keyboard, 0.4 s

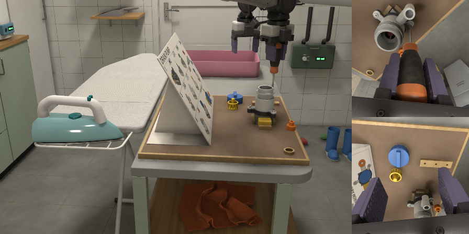R 258 306 1433, 0 100 0, 99 0 14, 70. L 323 287 1227, 0 100 0, 90 0 43, 29. Base. Camera 523, -1 38 93, 100 1 0

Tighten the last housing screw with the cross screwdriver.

L> d1 f1 w1 q42 x29
